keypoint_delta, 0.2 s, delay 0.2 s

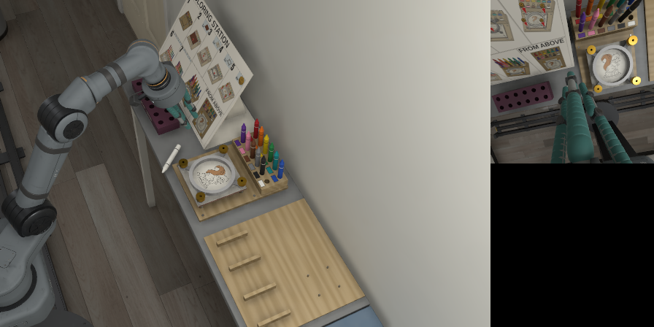R -112 1290 1097, 32 93 17, 80 -17 -57, 29. Base. Camera 2295, 3 81 59, 100 -4 0

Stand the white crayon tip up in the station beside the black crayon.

R500508513450508475453519476
